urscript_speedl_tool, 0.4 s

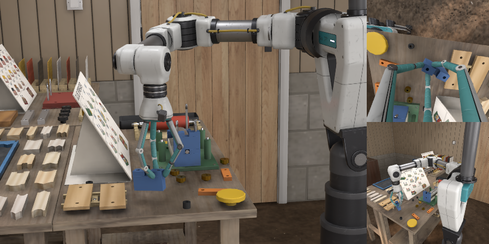R -78 504 1508, 0 100 0, -96 0 28, 24, tips 0 -18 198, 16 9 199, -16 9 199. Base. Camera 588, -1 24 97, 100 2 0

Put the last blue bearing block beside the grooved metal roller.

speedl(in_tool([-0.199, 0.077, -0.087, 0.01, -0.03, 1.19]), a=5)
rq_move(243)
set_thumb([0.000, 0.008, -0.003])
set_index([-0.010, -0.005, -0.005])
set_middle([0.010, -0.008, -0.005])
set_base([0.000, 0.000, 0.000])
